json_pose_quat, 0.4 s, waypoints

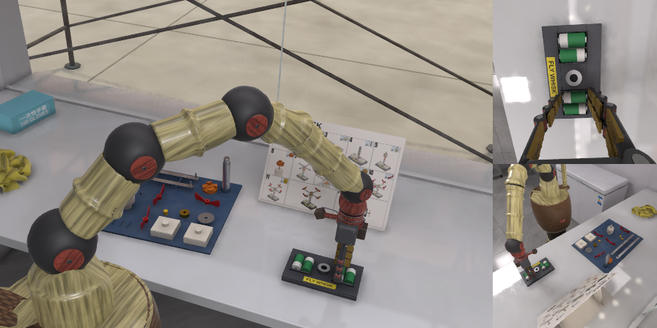R 548 -473 50, 0 0 -100, 100 4 0, 59. Base. Camera -560 -587 1094, 78 29 -55, 37 -93 4
{"arm": {"position": [0.548, -0.473, 0.050], "rotation": [0.001, -0.691, -0.723, 0.001], "gripper": 0.059}, "base": [0.000, 0.000, 0.000]}

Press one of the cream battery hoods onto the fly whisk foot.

{"arm": {"position": [0.547, -0.426, 0.077], "rotation": [-0.003, -0.623, -0.782, 0.001], "gripper": 0.035}}
